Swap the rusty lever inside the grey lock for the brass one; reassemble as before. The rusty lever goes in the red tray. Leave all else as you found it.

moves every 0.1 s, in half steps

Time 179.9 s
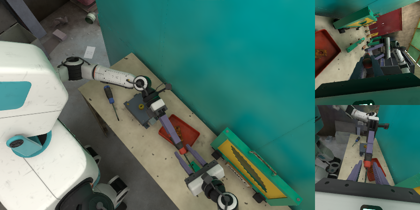C565 R533719306459552575584491553042e521663195 L528716313553529420508405470028e420703385

R500500500500500500460
R500500500500500500460
R500500500500500500460
hold
R500498500500502500474
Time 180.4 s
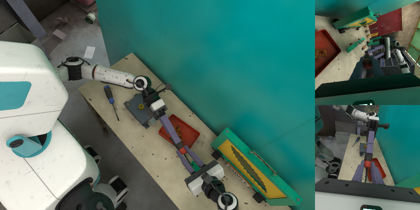C565 R532719306459552575584491553025e521663195 L528716313553529420508405470028e420703385

hold
R501500501
hold
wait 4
L500500500500500500523
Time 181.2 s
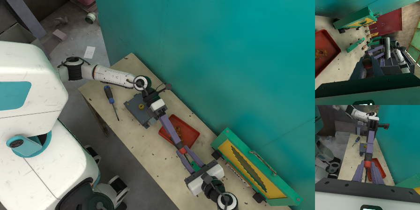C565 R532719306459552575584491553025e521663195 L528716313553529420508405470028e420703385

hold
hold
R500500500500500500500
R499500499
hold
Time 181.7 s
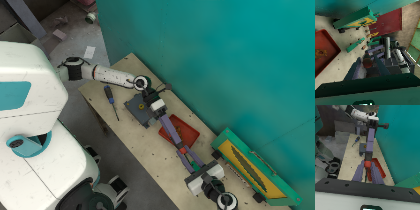C565 R533719306459552575585491552025e521663195 L528716313552529420508405470051e420703385

L497500503
L494498508
L486492521
L478488533
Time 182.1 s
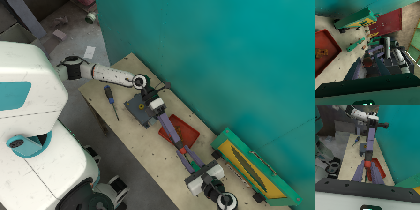C565 R533719306459552575585491553025e521663195 L526716315553529420508405470051e418703387

L474486540500500500513
L472486541
R500504497 L477486534
R500512494497502500500 L485490522
